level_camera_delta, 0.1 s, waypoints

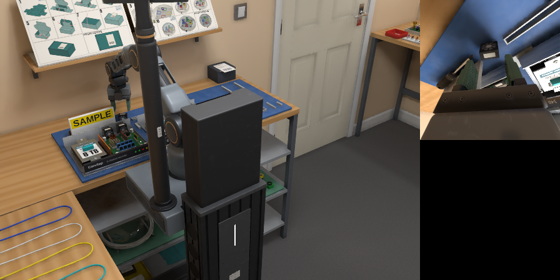R -423 860 1711, 0 100 0, 100 0 7, 54. Base. Camera 1810, -1 52 85, 100 2 0

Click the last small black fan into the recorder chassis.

R500536504
